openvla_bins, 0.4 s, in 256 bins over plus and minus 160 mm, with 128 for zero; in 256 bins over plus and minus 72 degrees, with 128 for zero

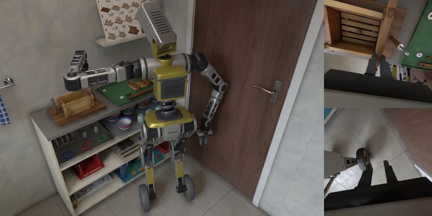R 324 272 1913, 0 83 55, 96 -15 22, 30. L -490 -141 1581, 1 84 54, 77 -35 53, 11. Base. Camera 1743, 0 -84 -55

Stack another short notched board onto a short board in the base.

128 128 128 128 128 128 70 127 138 133 128 127 127 1 128 128 128
